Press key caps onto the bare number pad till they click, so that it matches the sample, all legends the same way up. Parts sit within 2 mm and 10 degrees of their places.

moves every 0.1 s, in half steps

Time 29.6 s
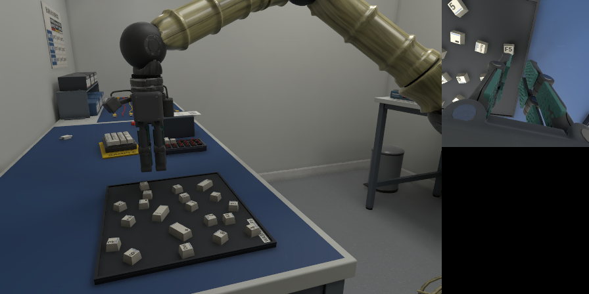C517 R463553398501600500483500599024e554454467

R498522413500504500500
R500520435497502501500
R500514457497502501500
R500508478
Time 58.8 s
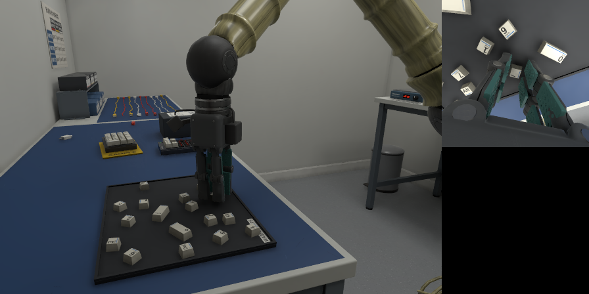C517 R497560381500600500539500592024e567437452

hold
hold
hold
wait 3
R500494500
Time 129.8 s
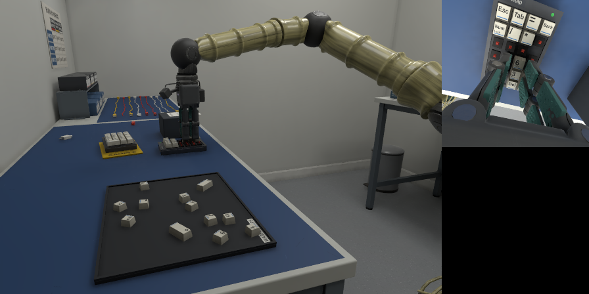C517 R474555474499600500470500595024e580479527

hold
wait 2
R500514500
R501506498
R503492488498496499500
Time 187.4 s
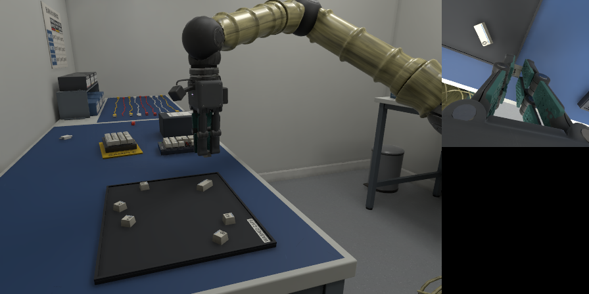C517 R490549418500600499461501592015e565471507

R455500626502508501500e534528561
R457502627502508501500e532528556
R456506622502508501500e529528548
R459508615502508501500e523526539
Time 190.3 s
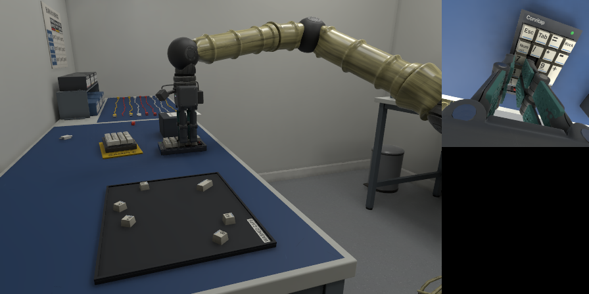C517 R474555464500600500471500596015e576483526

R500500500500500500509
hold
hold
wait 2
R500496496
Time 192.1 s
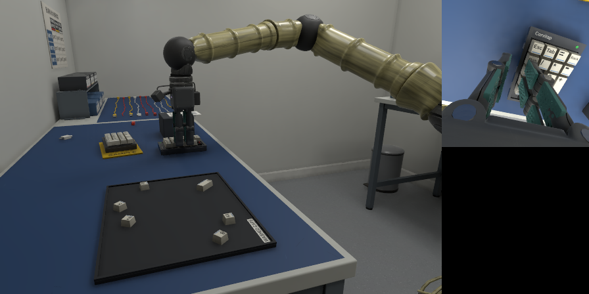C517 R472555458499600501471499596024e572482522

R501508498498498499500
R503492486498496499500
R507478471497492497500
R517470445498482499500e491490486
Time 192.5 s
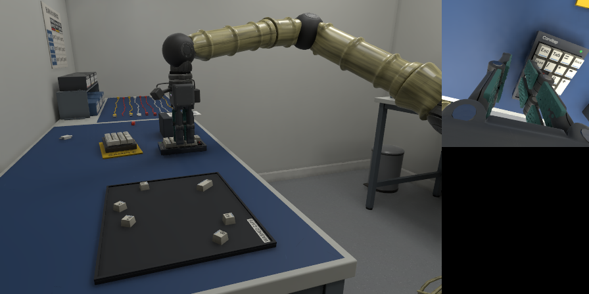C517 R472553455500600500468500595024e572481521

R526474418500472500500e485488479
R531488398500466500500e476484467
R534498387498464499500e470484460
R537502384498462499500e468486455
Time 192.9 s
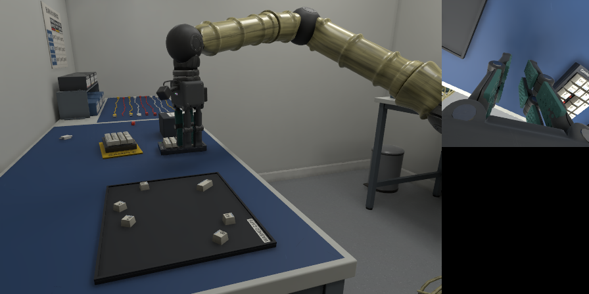C517 R479550434500600500446500584024e567477514

R536504385500462500500e465488452
R536512387500464500500e461494450
R533516393498466499500e461496450
R528522408498470499500e464500454
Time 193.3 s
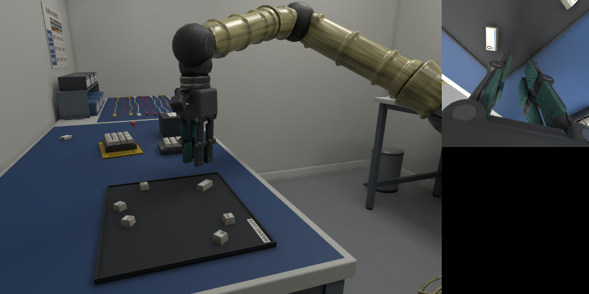C517 R487553407500600500423500563024e559475503

R523522425500476500500e469502458
R517518445498482499500
R513514462498488499500
R507510481500494500500
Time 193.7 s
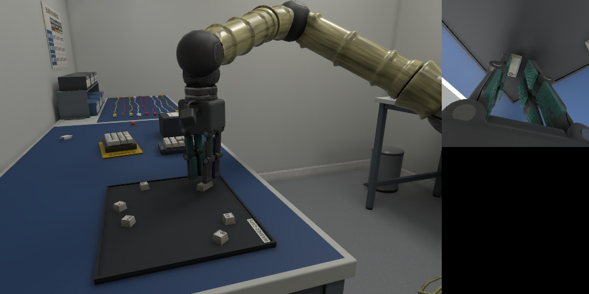C517 R490557396500600500415500553024e553475496

R503504493500496500500
hold
R500500500
hold
hold
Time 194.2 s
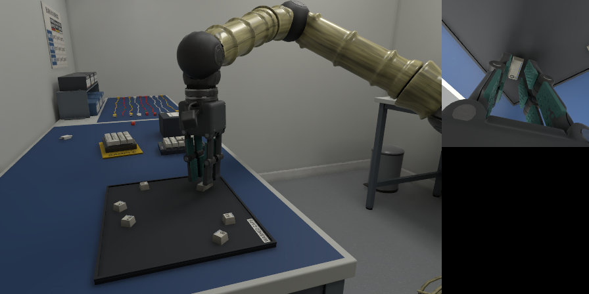C517 R491557395500600500415500552024e553475495

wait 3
R500500500
hold
hold
R500506500
R500510500
R500512500
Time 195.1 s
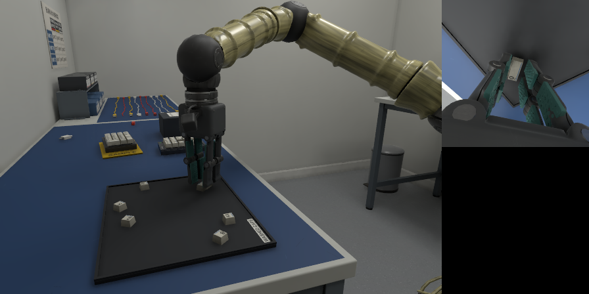C517 R490559396500600500415500552024e552476495

R500510500
hold
R501502498
hold
hold
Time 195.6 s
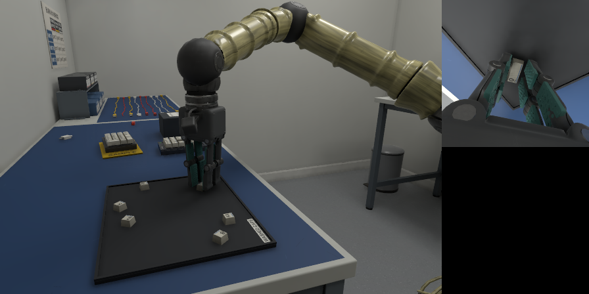C517 R490560396500600500415500552024e552476495

R502498501500500500476
hold
hold
hold
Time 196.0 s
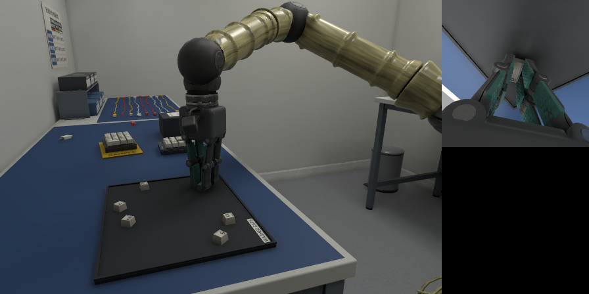C517 R491560396500600500415500552015e552476495

hold
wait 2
R498494499
R499484502500502500500e503500503
R500470511500510500500e511494511
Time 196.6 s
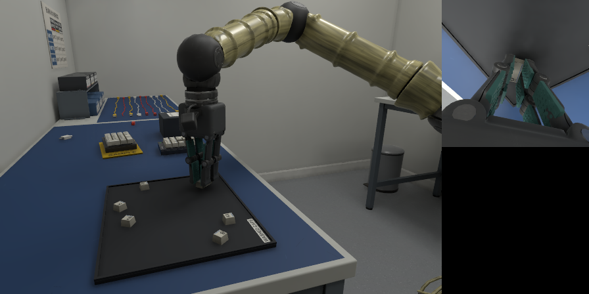C517 R491558396500600500416500554015e553476496

R497458525500522500500e521482517
R493456551500546500500e536476529
R492464576500570500500e546476542
R489476599500588500500e553482551
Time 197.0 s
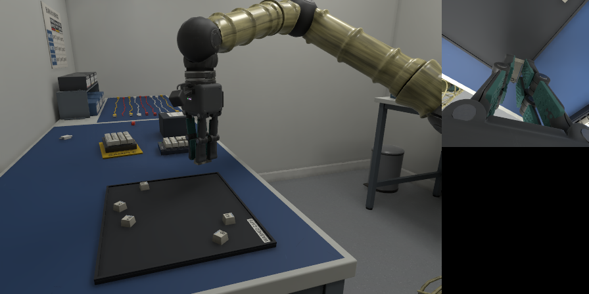C517 R489549410500600499445500584015e560472502

R487490609500598500500e554486554
R487498611500600500500e552488548
R487498611503600499500e552488544
R486500613503602499500e549492541
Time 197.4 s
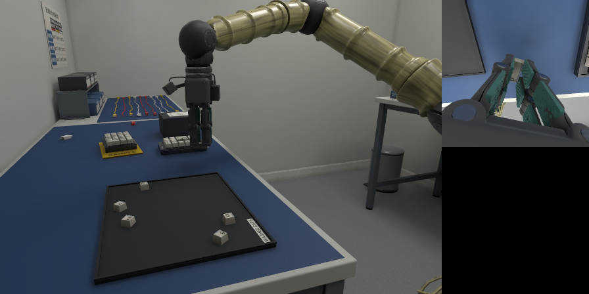C517 R486549434500600499519501598015e572469513

R486502613502600501500e547492538
R488504607502596501500e543494534
R489508599500592500500e537496527
R490510586501580498500e529498520
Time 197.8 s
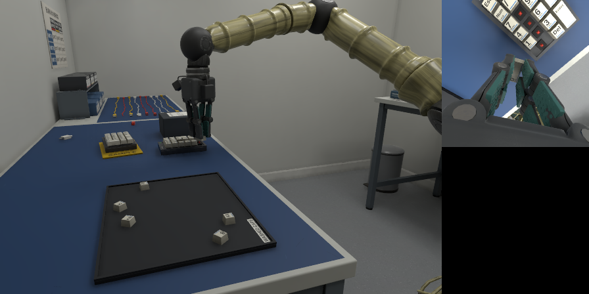C517 R484550458500600498579501561015e582468521

R491512572503566499500e522500515
R492512553502548501500
R495508535502532501500
R499504519502518501500
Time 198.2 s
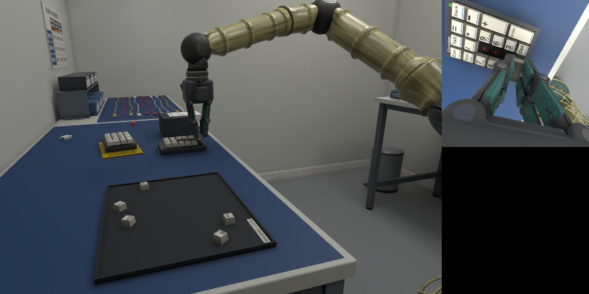C517 R482553469500600499595500532015e586468524

R500502506500508500500
hold
hold
hold
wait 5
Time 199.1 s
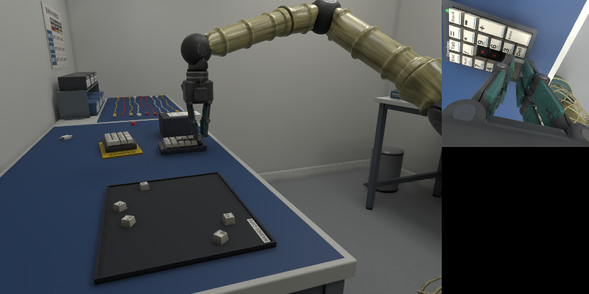C517 R482553469500600499595500530015e586468524

R501506496
R501512496502502501500
R499514497
R498510499
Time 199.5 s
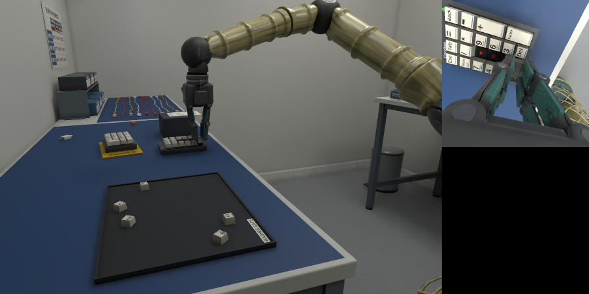C517 R482555469500600500596500529015e586468524

hold
hold
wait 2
R501500498500500500510
R501500498500500500509
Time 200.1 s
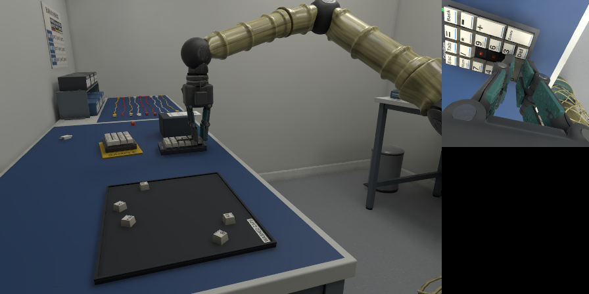C517 R482555469500600499596501529016e585468524

hold
R500502500
hold
hold
R499498497
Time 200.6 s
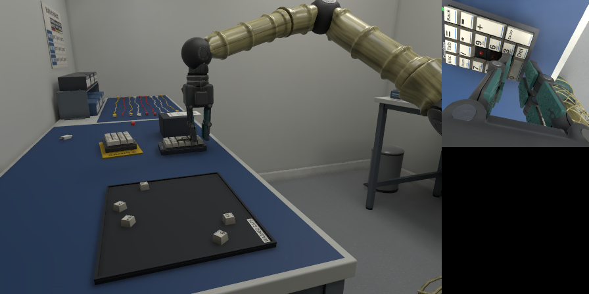C517 R482555469499600499596501529024e586468524

R496492494
R491490486e488500493
R485492477
R484498476
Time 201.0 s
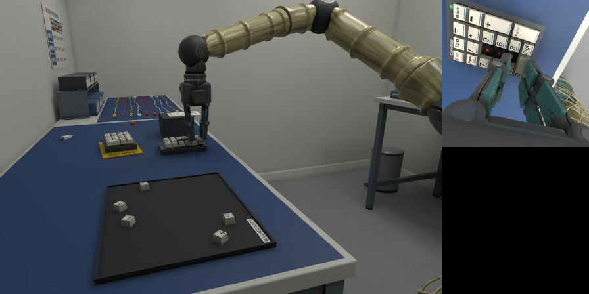C517 R480554466500600499596500529024e583468522

R489504483
R497512492
R500520500
R500520500
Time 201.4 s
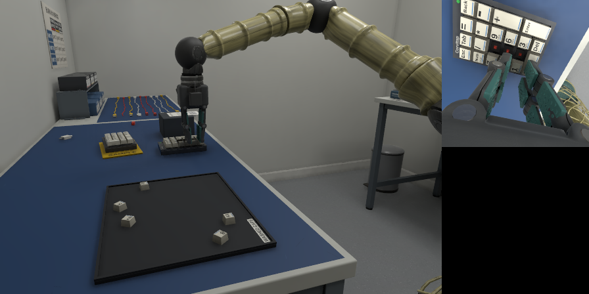C517 R479555464500600500596501529024e581468520

R500520500
hold
hold
R500514500
R501508498498498499500
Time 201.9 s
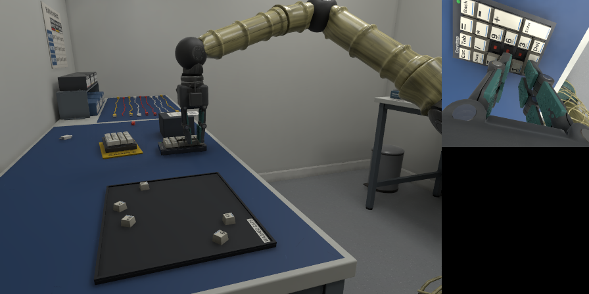C517 R479555464499600500596500529024e581467520

R499492487498496499500e496504499
R495476468498490499500
R489470435498482499500
R485474402500474500500e458484449
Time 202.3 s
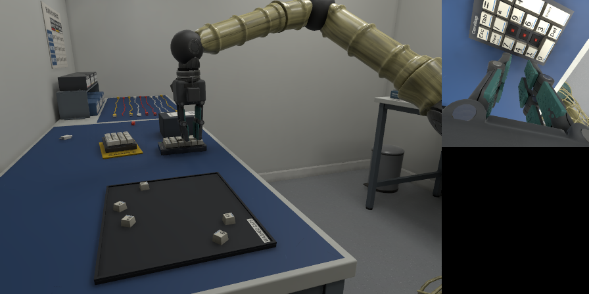C517 R477551454500600499592500539024e578466516

R482488377500466500500e443490437
R479498367500462500500e437492426
R479500363500462500500e435496419
R478500360500462500500e436500417
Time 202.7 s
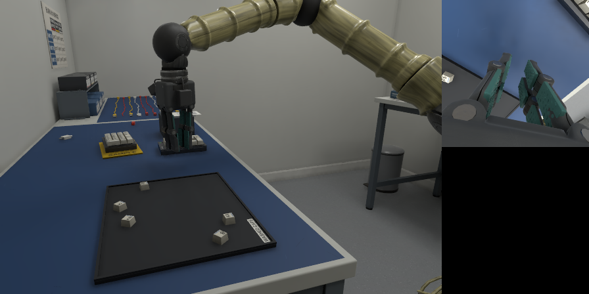C517 R472550424501600500577499563024e565464500

R478500360497460501500e439504414
R479500363497460501500e442508413
R479502363499462502500e441514408
R479506363499462502500e444516403
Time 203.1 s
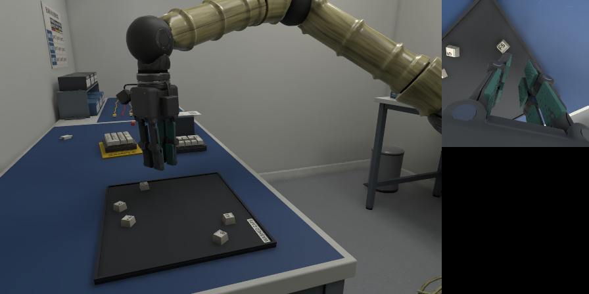C517 R468550398500600500558500581024e551465480

R479514367498462499500e447522404
R481518374498464499500e453528406
R482522392499470502500e461528418
R486524411499476502500e469526432
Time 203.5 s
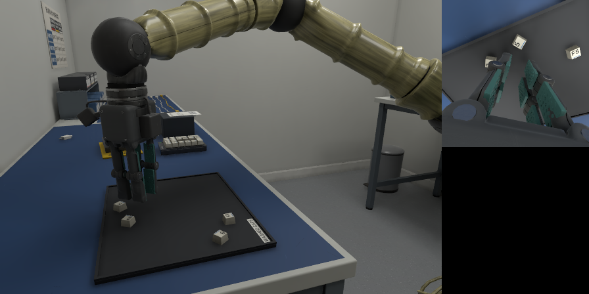C517 R463555368501600500532499595024e540471459

R489520435499482502500e479522451
R493516458499488502500
R495508479497494501500
R497502490497496501500
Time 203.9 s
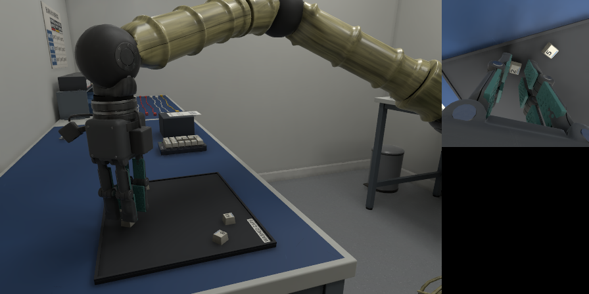C517 R461558360501600499524500597024e536475450

hold
hold
R500500500
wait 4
R501500503
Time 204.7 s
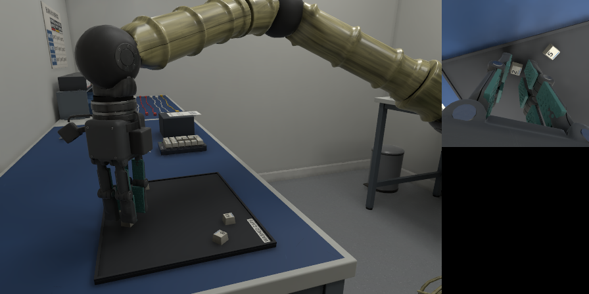C517 R461558359500600499524501597024e536475450

hold
hold
hold
R501504498
R500508500
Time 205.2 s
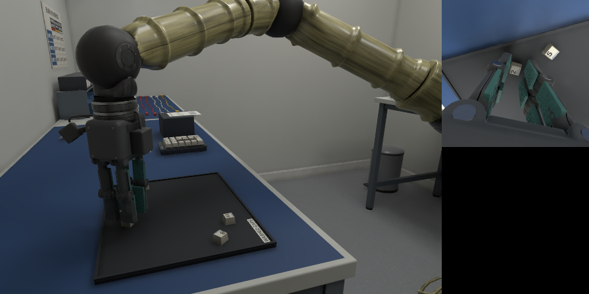C517 R461558360500600499524501597024e536475450

R500510500502500501500
R500510500
hold
hold
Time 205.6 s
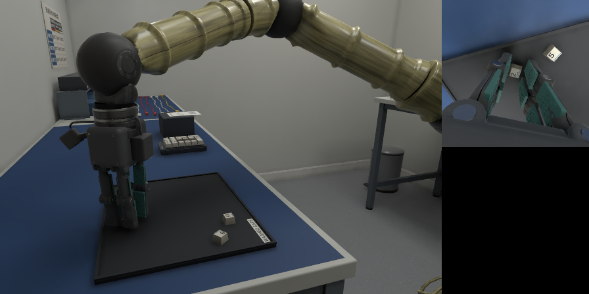C517 R461560360500600500524500597024e536475450

hold
R500500500500500500476
hold
hold
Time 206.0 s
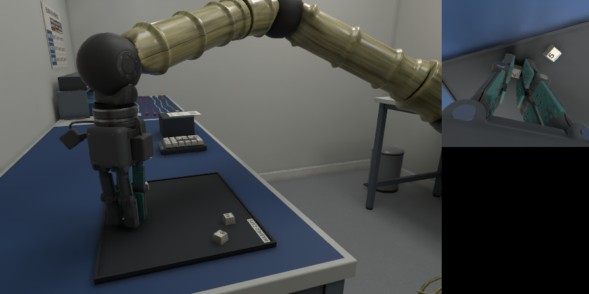C517 R461560360500600500524500597015e536475450

hold
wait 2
R501496498
R501490498
R502476507500502500500
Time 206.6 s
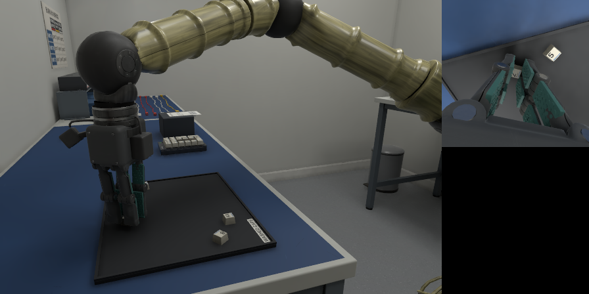C517 R461560360500600500524500597015e536475450

R503462519500506500500e510486519
R507456543500512500500
R510460573501520498500
R513468599501526498500e536472579
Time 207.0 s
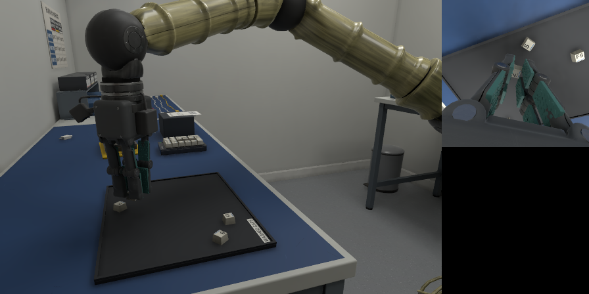C517 R462552367500600500530500595015e540469458

R517484616500530500500e539480593
R517496627500534500500e544482597
R517498627500534500500e545486593
R518498625501534498500e547488587
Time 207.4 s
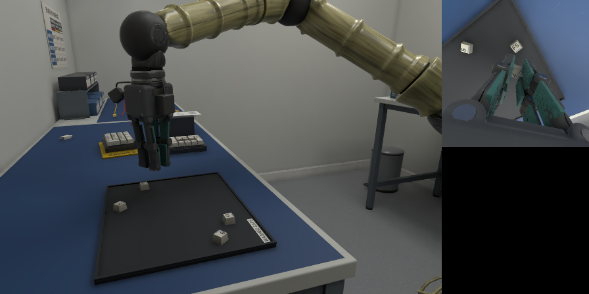C517 R466549393499600500552501585015e550465479

R518498625501534498500e549492584
R517498627501534498500e551496582
R518500625500534500500e553498579
R518500625500534500500e554500575
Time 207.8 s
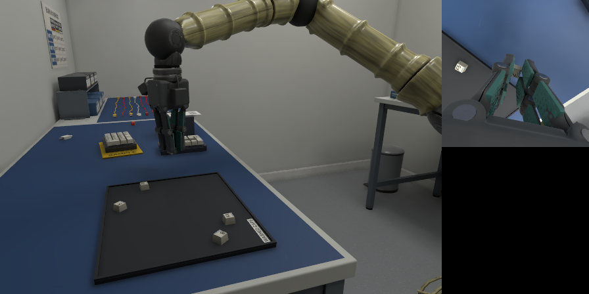C517 R471549424500600499575501566015e562464498

R517500627503534499500e555504573
R516502624503532499500e553508568
R516506618501530498500e551510561
R515508605500528500500e546512552
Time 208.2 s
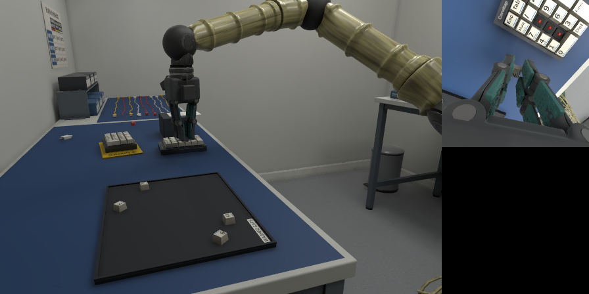C517 R475550452500600499589501546015e575466513

R512512589502524501500e538512545
R510512568503520499500e526510532
R507510548503514499500e517508522
R504506529502508501500e512506513
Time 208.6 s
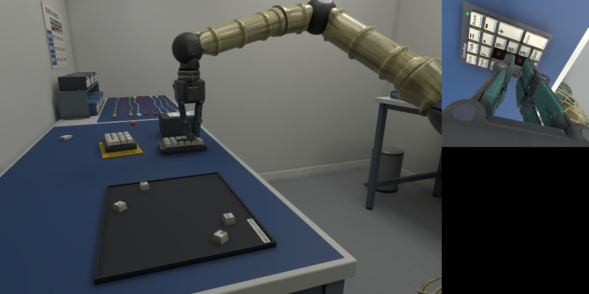C517 R477552468500600499595500531015e582469521

R503502514500504500500
R502500505
hold
hold
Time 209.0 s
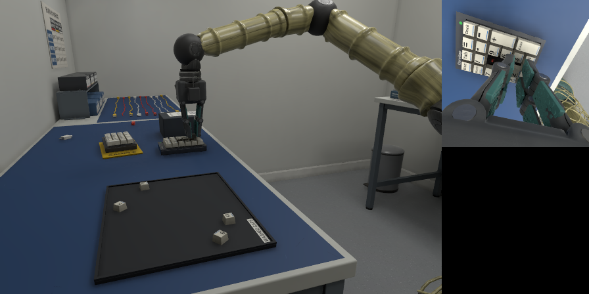C517 R477553470500600499596500530015e583469522

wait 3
R499500497
hold
hold
R501498498
hold
R501500498
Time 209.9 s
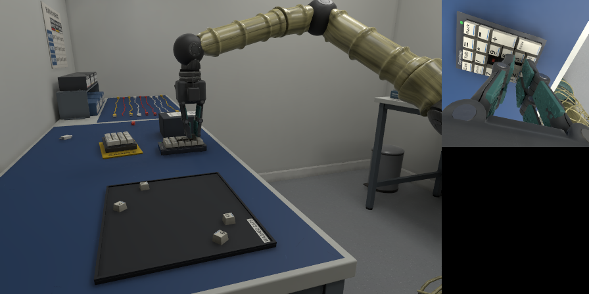C517 R477553470500600499596500530015e582469522

R501506498
R501512498
R500512500
R500510500
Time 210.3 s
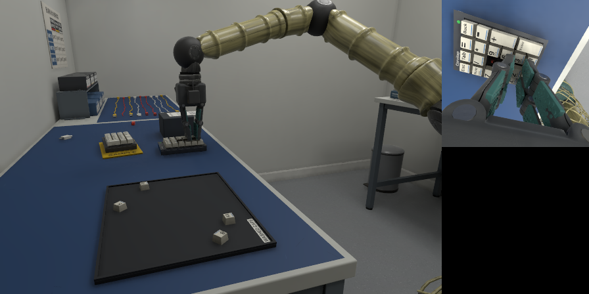C517 R477555470500600499596500530015e582470522

hold
hold
R501502498500500500510
R501502498500500500509
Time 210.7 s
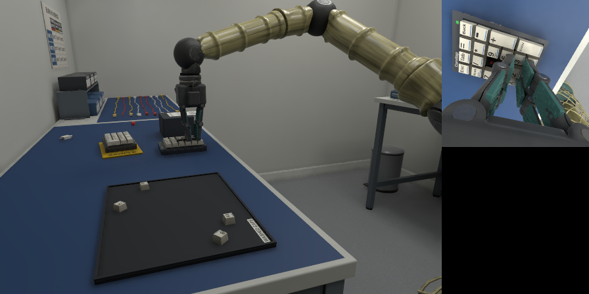C517 R477555470500600499596500530015e582470522

hold
hold
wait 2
R499500497
R498496495
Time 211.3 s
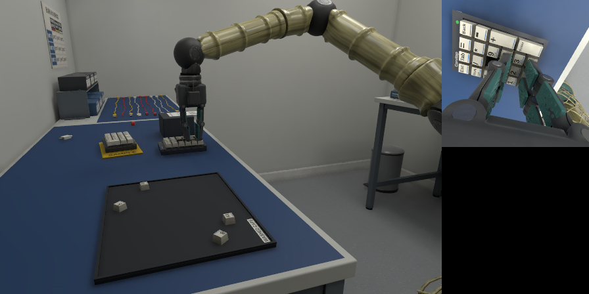C517 R477555470500600499596500530024e582470522

R493492491
R486490480
R482494474
R486500480
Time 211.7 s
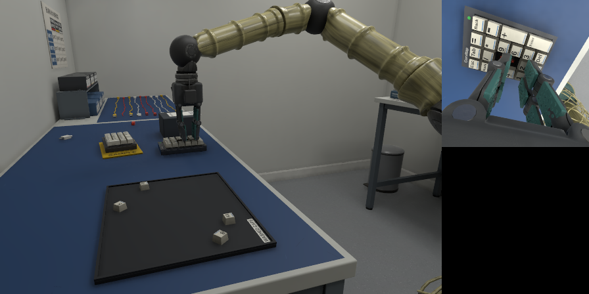C517 R474554466500600499595500530024e579468519

R494506489
R499516497e495510502
R500524500e495514507
R500520500
